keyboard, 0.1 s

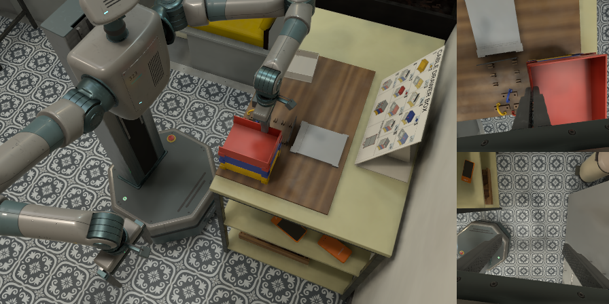R -314 1179 328, 0 100 0, -52 0 -85, 128. L 73 1289 824, 1 100 0, -39 0 -92, 3. Base. Camera 1439, -4 87 49, 100 4 0

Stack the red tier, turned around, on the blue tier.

L> z14
